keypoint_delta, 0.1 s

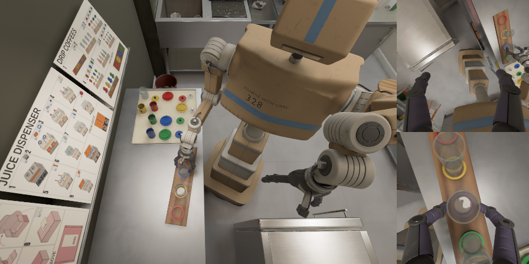R -82 1039 312, -16 91 -39, -92 0 38, 54, tips 0 -35 147, 0 36 147. L 271 576 103, 0 100 0, -88 0 47, 126, tips 0 75 146, 0 -74 147. Base. Camera 1134, 0 89 46, 100 0 0

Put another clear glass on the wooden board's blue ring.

R500500500505500498494500503t500496500i500504500 L500500500 B500500500
